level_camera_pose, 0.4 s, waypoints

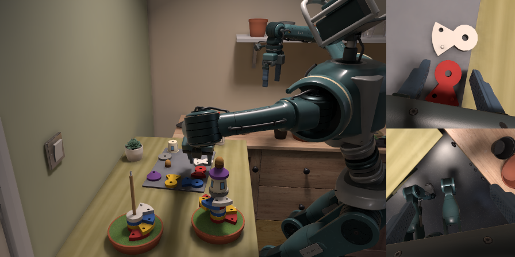R 328 351 1380, 0 100 0, 59 0 81, 110. L 24 597 1130, 10 88 46, 98 0 -20, 59. Base. Camera 649, 0 38 93, 100 1 0
R582588595500600500559500581110 L506649533510588546598500480059 B500500500

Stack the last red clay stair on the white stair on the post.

L506655533510588546598500480059
